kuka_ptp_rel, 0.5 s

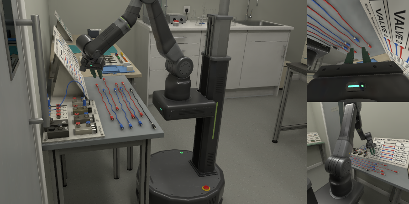R joints -12 37 90 -24 77 -37, 495 -57 110, -27 -46 -85, 86 -51 0, 23. Torso joints 364. Base. Camera 650 1490 590, -27 -89 -38, -96 28 4

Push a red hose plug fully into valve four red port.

PTP_REL {A1 3.10, A2 2.34, A3 17.44, A4 -32.80, A5 -14.46, A6 2.13}
